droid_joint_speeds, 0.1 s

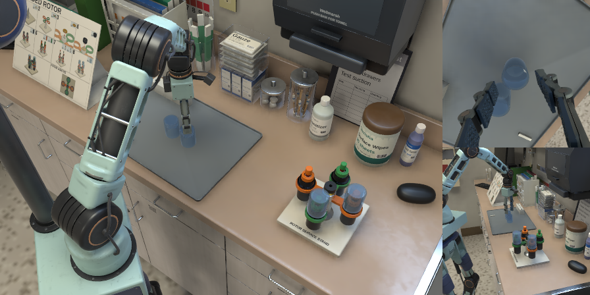R joints -29 34 30 101 -21 51 80, 335 388 110, -1 -1 -100, -20 -98 1, 63. Torso joints 441. Base. Camera 145 -570 1077, 20 63 -75, 94 -33 -3

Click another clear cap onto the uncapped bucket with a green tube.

[0.01, 0.00, 0.00, 0.00, 0.00, 0.00, -0.01, 0.54, 0.000, 0.000, 0.000, 0.00]
